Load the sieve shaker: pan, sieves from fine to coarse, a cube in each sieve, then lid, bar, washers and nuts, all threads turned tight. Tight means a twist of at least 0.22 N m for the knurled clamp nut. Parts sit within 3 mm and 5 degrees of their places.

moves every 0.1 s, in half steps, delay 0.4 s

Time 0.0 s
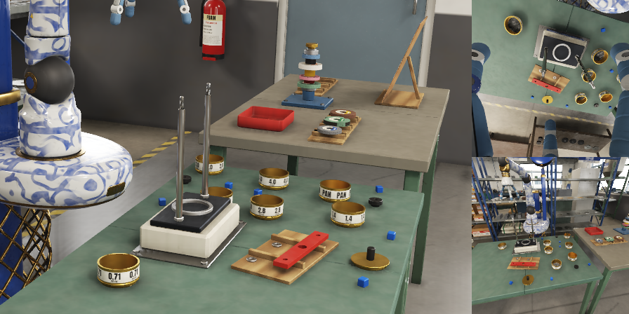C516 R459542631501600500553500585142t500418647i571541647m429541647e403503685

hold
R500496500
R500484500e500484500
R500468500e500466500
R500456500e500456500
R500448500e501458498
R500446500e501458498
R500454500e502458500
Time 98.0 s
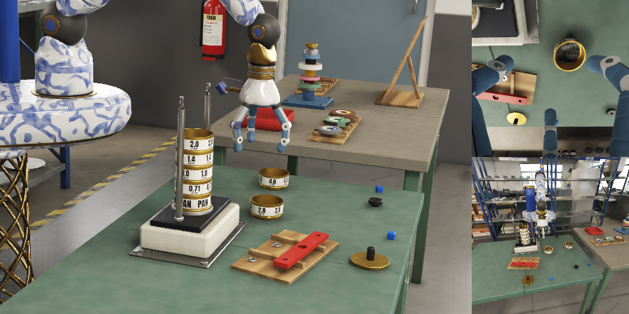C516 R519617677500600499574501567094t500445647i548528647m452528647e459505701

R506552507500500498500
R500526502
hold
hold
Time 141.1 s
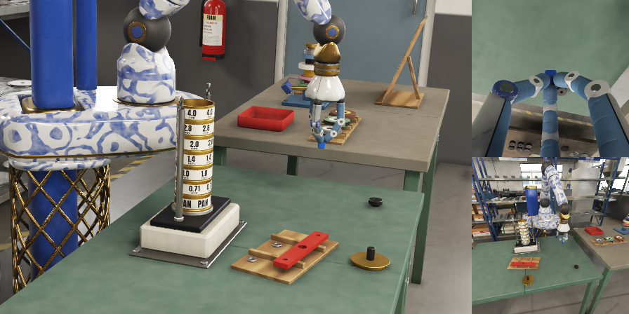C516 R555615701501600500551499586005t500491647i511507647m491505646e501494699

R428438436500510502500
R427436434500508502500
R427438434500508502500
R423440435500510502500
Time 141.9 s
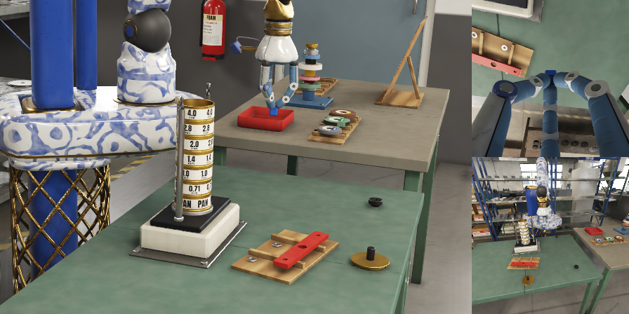C516 R526591675501600500561499580005t500491647i511507647m491505646e468478702

R409468435500510502500
R407478435499510502500
R414490437499510502500
R432502453
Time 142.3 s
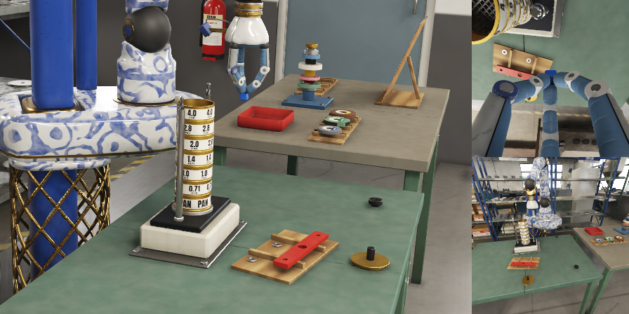C516 R507579660501600500567499574005t500491647i511507647m491505646e457476708

R453512469500504502500
R475512484
R492504494498502500500t500504498i495496497m504498498
hold
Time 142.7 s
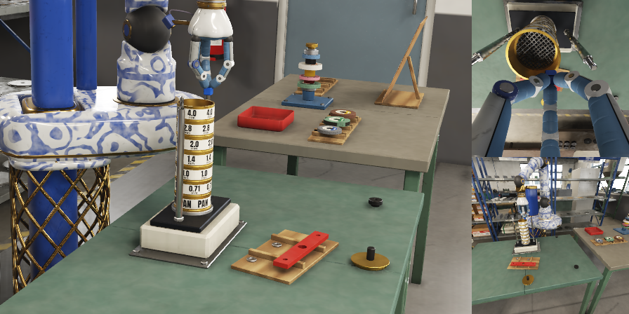C516 R489576647501600500572499570005t500491647i511507647m491505646e453475709

hold
R501516498
R501532498
R502538500
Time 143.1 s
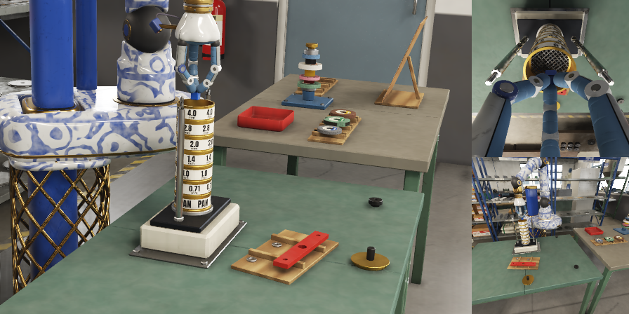C516 R484578644500600500573500569005t500491647i511507647m491505646e453475707

R500534500
R500528500
R500518500
R500510502
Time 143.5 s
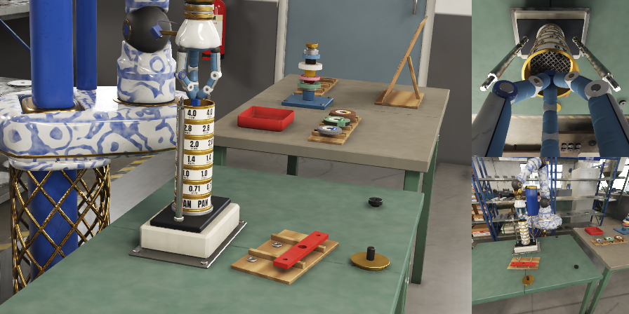C516 R484581643500600500573500568005t500491647i511507647m491505646e454476706

hold
R500500500
hold
hold
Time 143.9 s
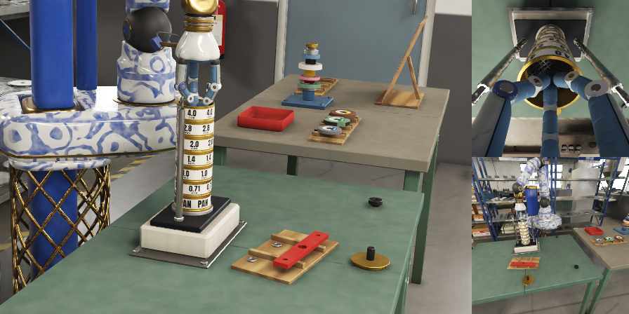C516 R484587643500600500573500568005t500491647i511507647m491505646e456476703

Rt500502499i497497498m502499499
Rt500497500i500499499m498501500
Rt500495500i502500500m496503500
R500496500t500494500i503501500
R500484500t500496500
R500470500
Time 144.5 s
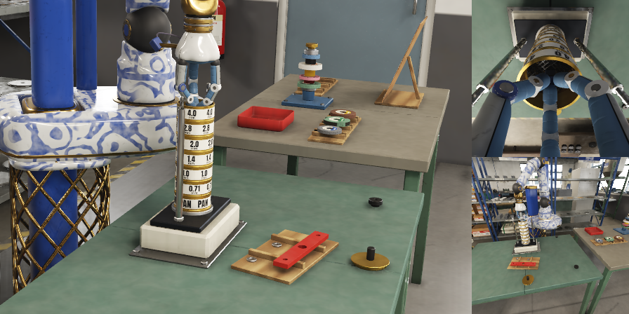C516 R484587644500600500573500568005t500491647i511507647m491505646e456476702

R500464500
R500468500
R500480500
hold
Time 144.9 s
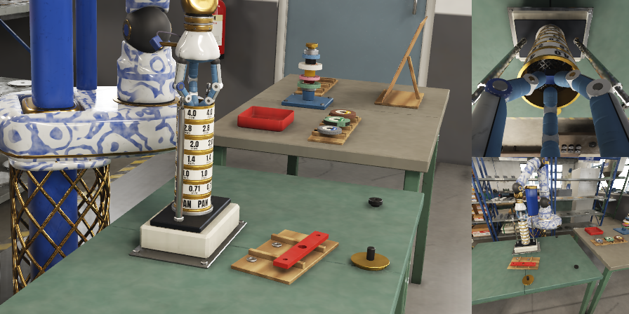C516 R484587644500600500573500568012t500485647i512507647m488507646e456476703

hold
hold
R521490495t500495500i505503500m495503500
R545482489t500489500i509506500m490506500
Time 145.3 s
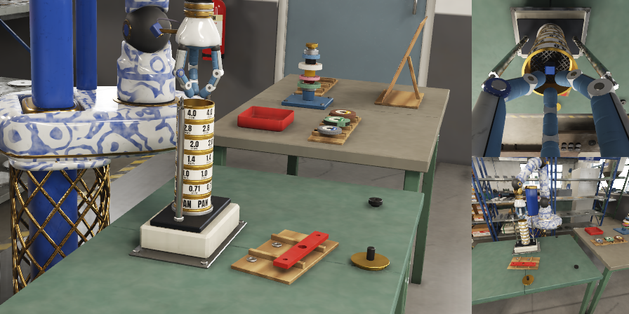C516 R484580644500600500573500568014t500485647i513508647m487507646e454475707

R571492480i509505500m490506500
R591508475t500493500
R597530475e548516436
R593546478t500499500
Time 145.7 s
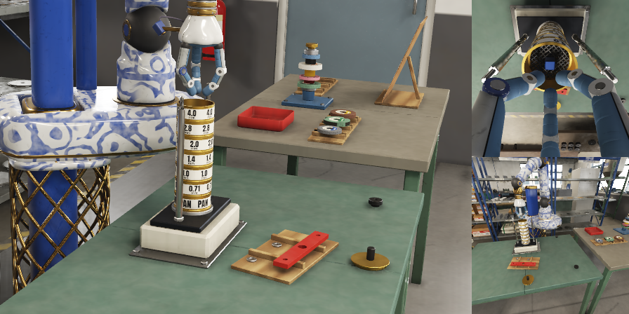C516 R487578643500600500573500568019t500482647i516509647m485509646e454475706

R583558479
R579568480
R576572483
R574576483
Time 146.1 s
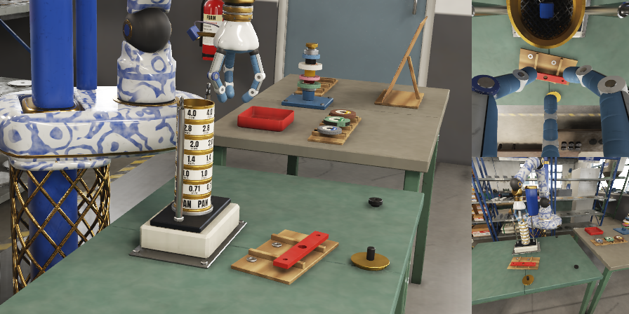C516 R506582638499600500573500568037t500473647i523513647m477514646e463478696

R574574481
R576574481
R577572480
R577570480
